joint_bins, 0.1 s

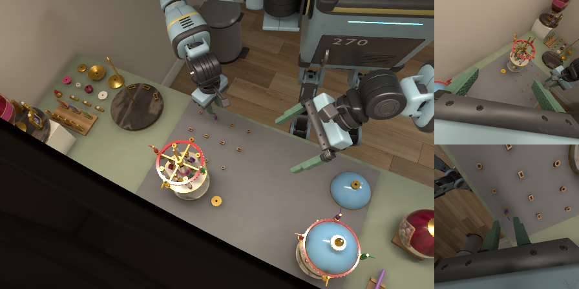R joints 114 107 -111 139 76 -80 -22, 243 -439 99, 0 0 -100, 82 -57 0, 28. L joints 124 4 -87 88 -91 46 -160, 477 -208 367, 26 -72 -64, -94 -34 0, 110. Torso joints 465. Base. Camera 791 -258 1051, -39 -14 -91, -14 99 -9

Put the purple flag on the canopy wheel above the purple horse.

125 125 124 127 123 133 131 64 128 128 128 128 128 128 128 255 128 128 128 128
